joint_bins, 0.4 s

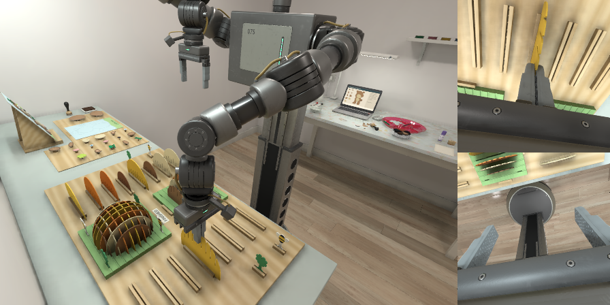R joints 120 19 -94 133 -74 24 -154, 368 -118 405, 0 0 -100, 0 -100 0, 110. L joints 85 12 -123 51 -60 16 45, 644 227 112, 0 0 -100, 100 0 0, 1. Torso joints 913. Base. Camera 913 555 613, -65 -58 -50, -69 72 5

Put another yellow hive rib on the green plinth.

127 128 128 129 128 127 129 255 138 132 126 142 127 130 135 0 130 128 128 128
